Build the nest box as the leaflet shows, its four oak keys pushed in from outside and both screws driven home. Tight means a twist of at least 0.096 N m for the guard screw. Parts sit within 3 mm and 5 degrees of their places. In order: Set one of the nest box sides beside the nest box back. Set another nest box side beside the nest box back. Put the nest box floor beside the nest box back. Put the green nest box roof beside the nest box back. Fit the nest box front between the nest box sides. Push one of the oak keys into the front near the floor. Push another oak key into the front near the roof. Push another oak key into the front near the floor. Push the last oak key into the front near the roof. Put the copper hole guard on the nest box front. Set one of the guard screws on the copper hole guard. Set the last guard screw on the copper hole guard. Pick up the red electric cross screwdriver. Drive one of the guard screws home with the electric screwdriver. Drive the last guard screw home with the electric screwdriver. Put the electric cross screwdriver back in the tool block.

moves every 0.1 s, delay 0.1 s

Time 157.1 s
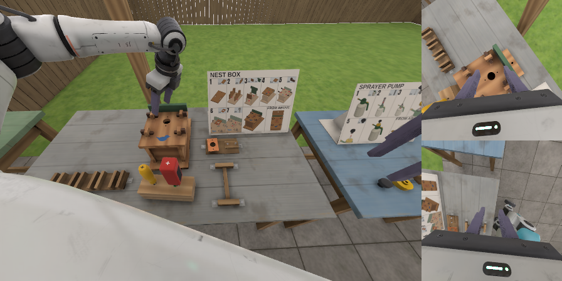C551 R584561285500600500504500400041e627506225 L452590364465592515543502590070e411519315 E517552

L529505495496517495500
L529505495496517495500
L530505495496517494500
L529505494495517494500
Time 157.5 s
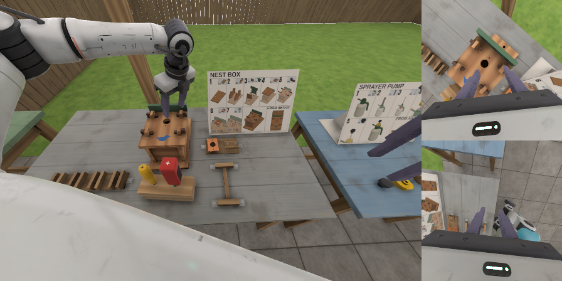C551 R584561285500600500504500400041e627506225 L465592362477596517565503576070e414521317 E517552

L529505494495516495500
L530505495496516495500
L530505494496517494500
L529506493496517494500
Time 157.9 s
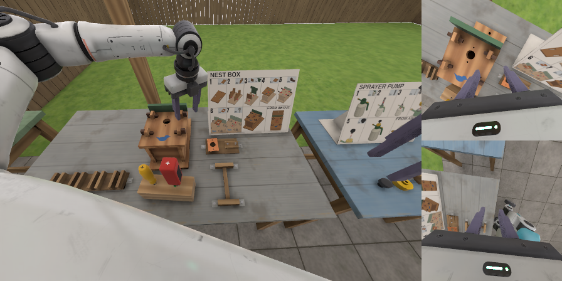C551 R584561285500600500504500400041e627506225 L476594360487598515580502560070e417522318 E517552

L528509493495516495500
L528518493495516496500
L528527494495517497500
L525537494495515498500
